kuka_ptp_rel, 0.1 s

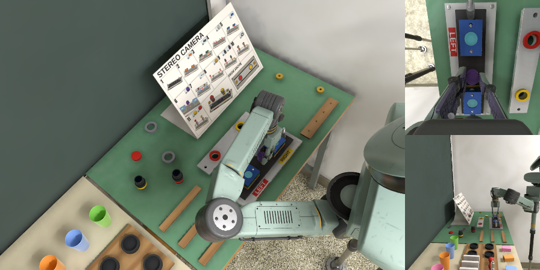R joints -40 111 74 133 65 93 12, 508 -151 896, 3 10 -99, 95 -30 0, 26. Torso joints 589. Base. Camera 323 447 2007, 30 -45 -84, -91 -40 -11

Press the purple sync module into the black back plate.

PTP_REL {A1 -0.20, A2 -0.06, A3 0.08, A4 0.51, A5 0.46, A6 -0.38, A7 -0.40}
GRIP(16.2)
